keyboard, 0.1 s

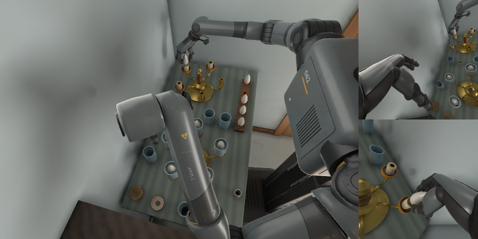R -34 845 911, 1 100 1, -97 1 -25, 27, tips 17 25 123, 26 71 124, 6 68 124, -13 40 64. L -141 494 285, 0 100 1, 55 1 -83, 96, tips 17 13 122, 29 -106 123, 6 -107 125, -13 -40 67. Base. Camera 1018, -7 86 51, 100 8 0

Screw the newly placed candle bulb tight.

R> d1 f1 e10 x16 thumb 0 2 0 index 0 -2 0 ring 0 0 -1
